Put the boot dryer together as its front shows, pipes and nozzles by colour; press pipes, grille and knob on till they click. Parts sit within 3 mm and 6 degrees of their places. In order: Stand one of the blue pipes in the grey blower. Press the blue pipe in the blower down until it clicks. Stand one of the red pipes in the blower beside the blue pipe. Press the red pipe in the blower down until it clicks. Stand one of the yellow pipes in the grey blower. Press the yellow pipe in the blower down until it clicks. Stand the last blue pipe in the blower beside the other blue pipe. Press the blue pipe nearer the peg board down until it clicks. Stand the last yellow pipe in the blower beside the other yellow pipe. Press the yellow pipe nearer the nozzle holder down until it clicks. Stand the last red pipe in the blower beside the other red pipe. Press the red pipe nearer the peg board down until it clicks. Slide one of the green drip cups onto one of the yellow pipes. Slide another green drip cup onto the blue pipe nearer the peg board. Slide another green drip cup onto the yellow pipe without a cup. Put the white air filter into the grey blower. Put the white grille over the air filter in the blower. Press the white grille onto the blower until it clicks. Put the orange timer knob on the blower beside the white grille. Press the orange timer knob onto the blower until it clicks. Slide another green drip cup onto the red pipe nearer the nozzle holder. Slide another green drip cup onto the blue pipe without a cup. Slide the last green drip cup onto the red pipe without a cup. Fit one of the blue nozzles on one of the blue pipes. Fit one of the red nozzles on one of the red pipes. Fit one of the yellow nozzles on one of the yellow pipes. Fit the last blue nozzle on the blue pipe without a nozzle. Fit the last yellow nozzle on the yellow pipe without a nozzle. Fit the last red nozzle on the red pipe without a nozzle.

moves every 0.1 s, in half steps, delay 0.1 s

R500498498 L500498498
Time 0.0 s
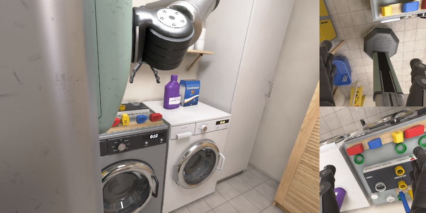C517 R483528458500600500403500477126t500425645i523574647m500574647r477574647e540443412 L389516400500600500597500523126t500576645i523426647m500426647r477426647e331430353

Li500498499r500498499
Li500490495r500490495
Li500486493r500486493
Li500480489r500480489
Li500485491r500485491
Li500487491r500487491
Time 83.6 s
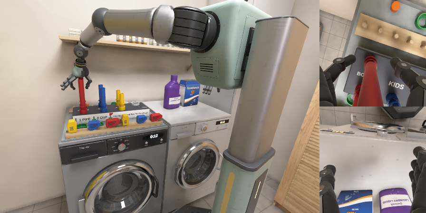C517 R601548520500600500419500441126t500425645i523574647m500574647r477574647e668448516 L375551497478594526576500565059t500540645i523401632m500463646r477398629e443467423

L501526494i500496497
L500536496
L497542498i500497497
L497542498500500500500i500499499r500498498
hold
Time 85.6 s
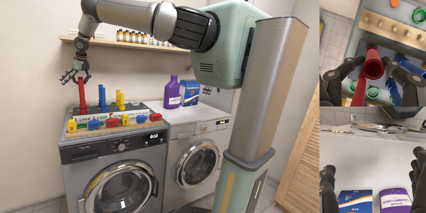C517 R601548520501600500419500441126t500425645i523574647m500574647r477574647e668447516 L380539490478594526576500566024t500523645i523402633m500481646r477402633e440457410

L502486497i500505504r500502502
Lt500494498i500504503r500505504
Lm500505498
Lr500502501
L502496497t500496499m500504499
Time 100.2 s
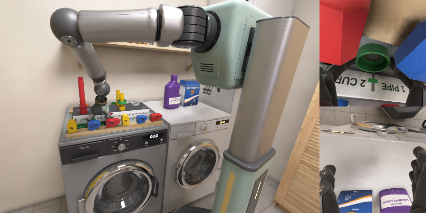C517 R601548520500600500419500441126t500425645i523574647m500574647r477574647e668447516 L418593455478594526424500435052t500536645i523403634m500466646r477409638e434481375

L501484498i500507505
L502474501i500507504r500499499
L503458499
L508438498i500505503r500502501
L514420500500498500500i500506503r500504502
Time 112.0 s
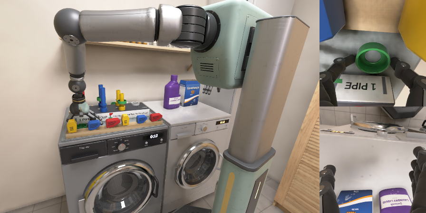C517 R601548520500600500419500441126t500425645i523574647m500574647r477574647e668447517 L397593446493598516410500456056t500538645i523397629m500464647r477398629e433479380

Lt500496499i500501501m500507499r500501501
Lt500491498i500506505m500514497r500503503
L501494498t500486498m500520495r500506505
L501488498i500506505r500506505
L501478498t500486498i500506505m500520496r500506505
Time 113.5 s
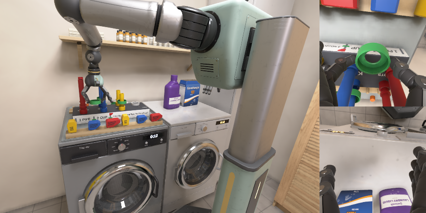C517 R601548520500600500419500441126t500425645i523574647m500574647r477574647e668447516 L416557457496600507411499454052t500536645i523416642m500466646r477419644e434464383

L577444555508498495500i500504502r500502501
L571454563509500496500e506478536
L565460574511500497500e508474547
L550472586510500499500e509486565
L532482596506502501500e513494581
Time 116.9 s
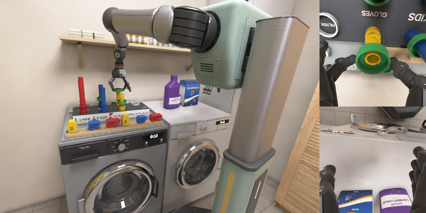C517 R601548520500600500419500441126t500425645i523574647m500574647r477574647e668448516 L432552515492598515410499456052t500536645i523421645m500466646r477422645e450462433

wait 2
L500498496
hold
L500500496t500488498i500501500m500519496
L500510496t500490498m500516497
L500522496t500491499m500514498
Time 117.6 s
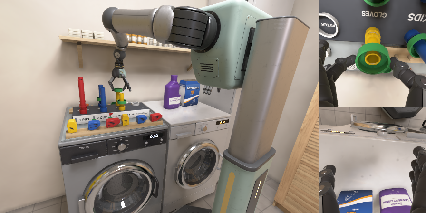C517 R601548520500600500419500441126t500425645i523574647m500574647r477574647e668448516 L432552515492598515410499456052t500536645i523422645m500466646r477422645e450462433

L499530497t500492499m500513498
L501536498t500493499m500512498
L500536496m500511498
L500534496t500493499
L499530497t500494499m500510498
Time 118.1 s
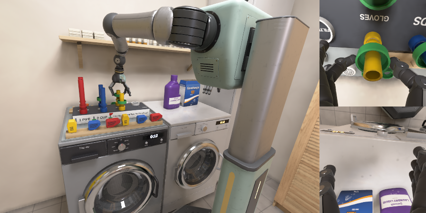C517 R601548520500600500419500441126t500425645i523574647m500574647r477574647e668448516 L432561515492599515410499456053t500536645i523422645m500466647r477422645e450467434

L500526496i500499500r500499499
L500516496i500498499
Lr500498499
Li500498499r500498499
Lm500509499r500498499
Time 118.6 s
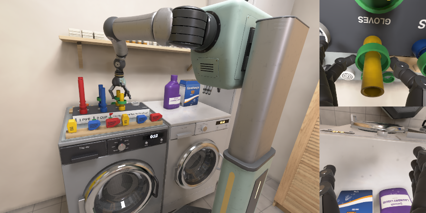C517 R601548520500600500419500441126t500425645i523574647m500574647r477574647e668448516 L432566515492598515410499456053t500536645i523421644m500466646r477421644e450471434

Lt500496499m500507499
L502498497500498500500t500498500i500501500m500502500r500501500
Lt500501500m500499500
hold
L499498497500502500500t500501500m500499500
L499498497t500501500
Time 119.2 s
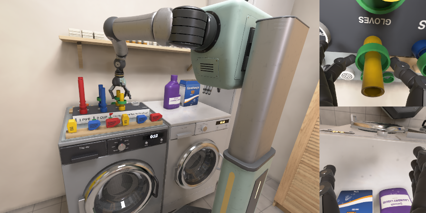C517 R601548520500600500419500441126t500425645i523574647m500574647r477574647e668448516 L432566515492599515410499455056t500538645i523421644m500464647r477421644e450471434

Lt500503500m500497500
Lt500507500i500492496m500494500r500492497
Li500485492m500494500r500488494
L500496496i500486492r500484490
L501490494i500488492r500487491
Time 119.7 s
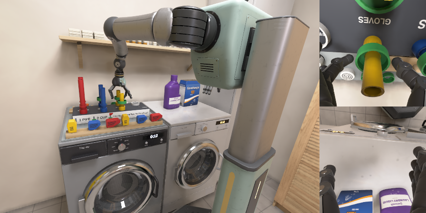C517 R601548520500600500419500441126t500425645i523574647m500574647r477574647e668448516 L432566515492599515410499456067t500543645i523411639m500459647r477412640e450471435

L503476492i500490492r500489491
L506464483i500492494r500493494
L518466452499496497500i500495496r500495496e477472462
L530474422498494496500
L534484404498492496500
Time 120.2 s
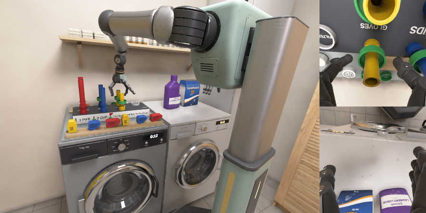C517 R601548520500600500419500441126t500425645i523574647m500574647r477574647e668447516 L435560508492599514411500454069t500545645i523398630m500458647r477398629e447466429

L535490402498492496500i500498498
L534492404498490496500
L533492402499488494500e475494423
L531492401500486493500
L526492398501484494500
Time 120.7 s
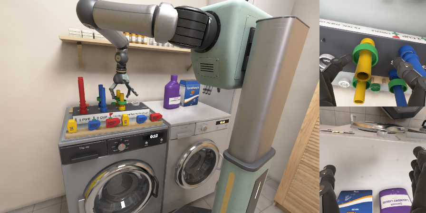C517 R601548520500600500419500441126t500425645i523574647m500574647r477574647e668447516 L444557482494599513416502446069t500545645i523400631m500458647r477397629e437463406

L520490400501480494500i500497497
L516490399503478492500
L511488399504476490500
L508486401505472489500
L508486411504474490500e511510399
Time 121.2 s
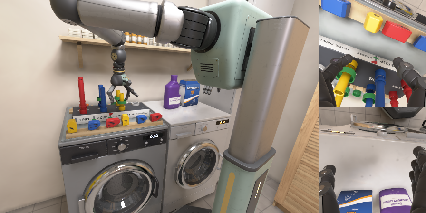C517 R601548520500600500419500441126t500425645i523574647m500574647r477574647e668448516 L448554455498599515429509430069t500545645i523400631m500458647r477397629e434466378

L509488425503480492500e516506418
L506494457500488496500
L502498485499496497500
hold
hold
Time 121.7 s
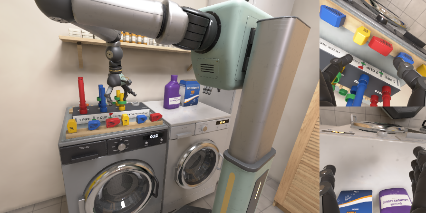C517 R601548520500600500419500441126t500425645i523574647m500574647r477574647e668448516 L449552442501598517439514422069t500545645i523400631m500458647r477397629e437468359

hold
hold
B500501497
B500502490
B499504478
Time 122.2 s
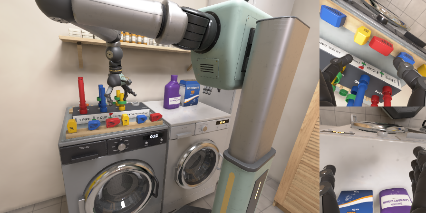C517 R601548520500600500419500442126t500425645i523574647m500574647r477574647e668448516 L449552443501599517438514423069t500545645i523400631m500458647r477397629e436468360

B499505466
B499507456
B499509447
B499510439
B499511432
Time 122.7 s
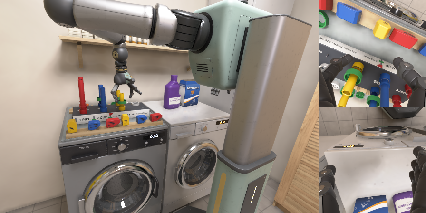C517 R617548512500600500411500455126t500425645i523574647m500574647r477574647e680448500 L454552460503599517427514433069t500545645i523400631m500458647r477397629e429468377

B499512427
B498513423
B499512422
B499512422
B499512424
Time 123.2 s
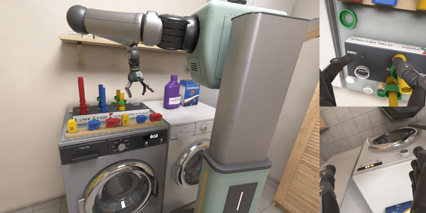C517 R640548493500600500402500482126t500425645i523574647m500574647r477574647e698448464 L470552489508599515411514456069t500545645i523400631m500458647r477397629e423468415

B498512427
B499511434
B499510440
B499508449
B499507458
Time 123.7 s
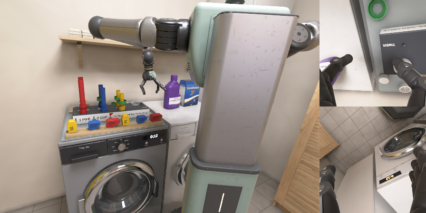C517 R657548469500600500400500509126t500425645i523574647m500574647r477574647e705448422 L492552511512599512403514482069t500545645i523400631m500458647r477397629e428468457

B499505468
B499503480
B500501491
hold
hold
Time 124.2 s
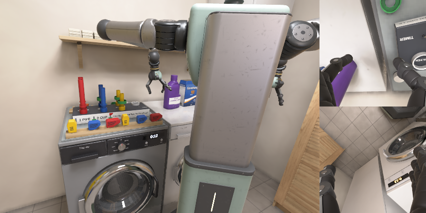C517 R660548462500600500401500516126t500425645i523574647m500574647r477574647e705448412 L498552515512599512402514489069t500545645i523400631m500458647r477397629e431468466

hold
hold
hold
E505500
E524498
E553495
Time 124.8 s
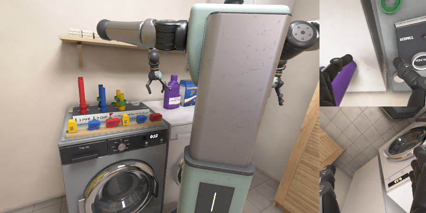C517 R660548462500600500401500516126t500425645i523574647m500574647r477574647e705448412 L498552515513599512402514488069t500545645i523400631m500458647r477397629e431468466

E586492
E615490
E637488
E649487
E651487
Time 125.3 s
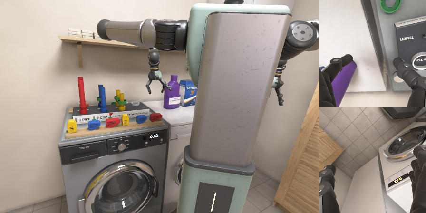C517 R660548462500600499401500516126t500425645i523574647m500574647r477574647e705448412 L498552515513599512402514488069t500545645i523400631m500458647r477397629e431468466

E642488
E622489
E593492
E557495
hold
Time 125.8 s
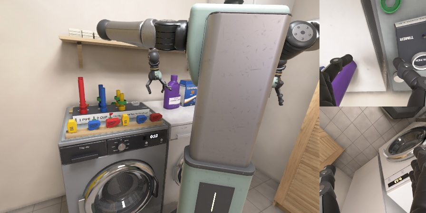C517 R660548462500600499401500516126t500425645i523574647m500574647r477574647e705448412 L498552515513599512402514488069t500545645i523400631m500458647r477397629e431468466

hold
hold
hold
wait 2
L479502507499488489500
L458510519497476479500
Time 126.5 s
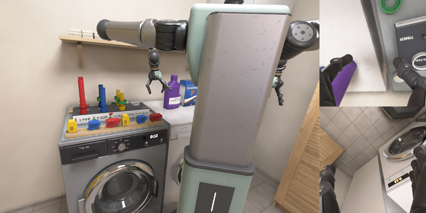C517 R660548462500600499401500516126t500425645i523574647m500574647r477574647e705448412 L498552515513599512402514488069t500545645i523400631m500458647r477397629e431468466

L441522529493468472500
L435534539491464468500
L436540550491460468500
L439540559492458470500
L446538572491460473500
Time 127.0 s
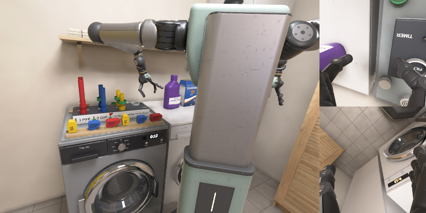C517 R660548462500600500401500516126t500425645i523574647m500574647r477574647e705448412 L482560527536592513419538455069t500545645i523400631m500458647r477397629e425475453

L454534581487460477500
L461532589480456486500
L466532586475452493500e544500586
L469532575469450499500e556500588
L470530561465452504500
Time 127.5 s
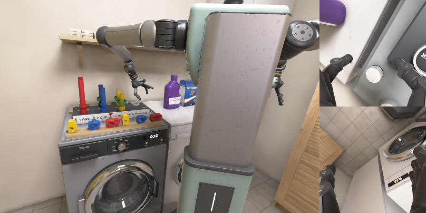C517 R660548462500600500401500516126t500425645i523574647m500574647r477574647e705447412 L472569547545588514448539424069t500545645i523400631m500458647r477397629e431475467

L472528548463456507500
L474530540463458512500
L478534531468462513500
L484532525475470512500
L489520513486482508500
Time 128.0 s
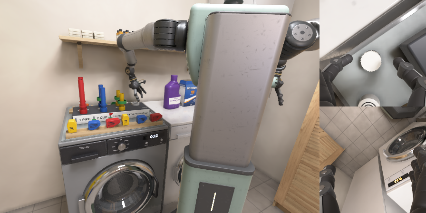C517 R660548462500600499401500516126t500425645i523574647m500574647r477574647e705448412 L465579560537593500483507402069t500545645i523400631m500458647r477397629e452480490

hold
hold
hold
hold
hold
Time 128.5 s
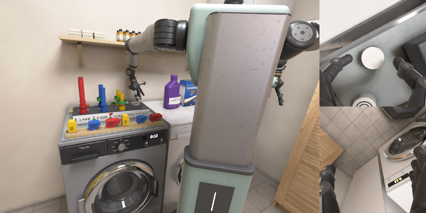C517 R660548462500600500401500516126t500425645i523574647m500574647r477574647e705448412 L463582562534594497491500400069t500545645i523400631m500458647r477397629e459483495

L504498500
L504498500
L503498498
hold
hold
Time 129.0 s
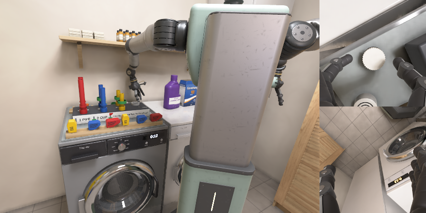C517 R660548462500600499401500516126t500425645i523574647m500574647r477574647e705448412 L464582562534594497491500400069t500545645i523400631m500458647r477397629e460483496

hold
L500510496t500497500i500498498m500503500
L499524494t500495500m500505500
L497526495499500498500
L497524495t500495500m500505500
L499520494t500495500m500505500
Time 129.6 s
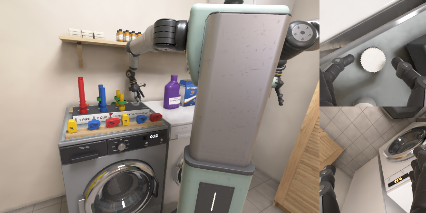C517 R660548462500600499401500516126t500425645i523574647m500574647r477574647e705448412 L464586562534594496491499400061t500541645i523400632m500462647r477397629e462488497

L502516495t500495500m500505500
L501510497t500495500m500505500
L500506496t500495500m500505500
Lt500495500m500505500
L501498497t500495500m500505500
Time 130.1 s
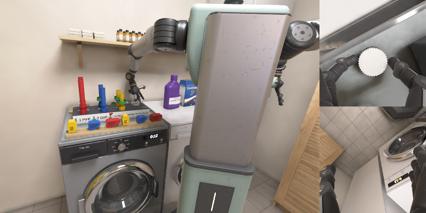C517 R660548462500600500401500516126t500425645i523574647m500574647r477574647e705448412 L463590562534594496491499400049t500535645i523401632m500468647r477397629e463490497

Lt500499500m500501500
Lt500496499i500498498m500507498r500502502
Lt500492498i500501501m500514496r500505504
L501496497t500489497i500504504m500517495r500506505
L501492497i500506505m500516496r500506505
L501486497t500489498i500506505m500517496r500506505
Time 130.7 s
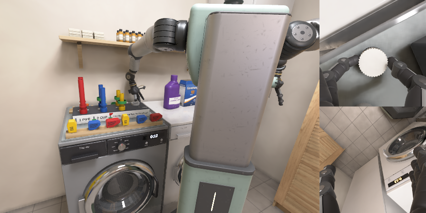C517 R660548462500600499401500516126t500425645i523574647m500574647r477574647e705448412 L463590562534594496491499400044t500532645i523403634m500471646r477402633e463490497

L500478496i500506504r500506505
L503472494502500499500r500507505
L521466488507498501500
L541460484513494502500
L554458474517490502500i500497498r500502501
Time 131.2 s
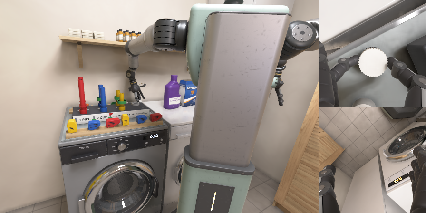C517 R660548462500600499401500516126t500425645i523574647m500574647r477574647e705448412 L465585561534594499491502400043t500532645i523414642m500471646r477410639e456485493

L562462467520486503500r500502501
L561464458517478506500r500503502e433504423
L549462445514468508500r500504502e443502427
L528460431510460510500
L508462424503454510500
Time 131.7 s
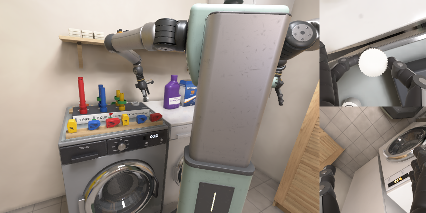C517 R660548462500600499401500516126t500425645i523574647m500574647r477574647e705448412 L479574552526595519509517402043t500532645i523415642m500471646r477414642e435482472

L490466421498450508500r500502501
L472470422494448506500r500503501
L453478425491450500500
L436490435485456490500r500503501
L430504450481468483500r500503501
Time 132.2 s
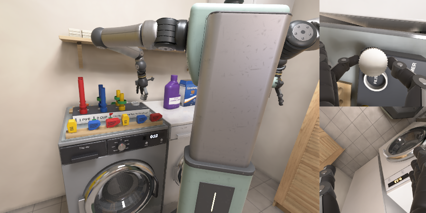C517 R660548462500600499401500516126t500425645i523574647m500574647r477574647e705447412 L473566532509596526551518416043t500532645i523415642m500471646r477419644e426478455

L439514473483486482500
L457518490488496484500
L483510498
hold
hold
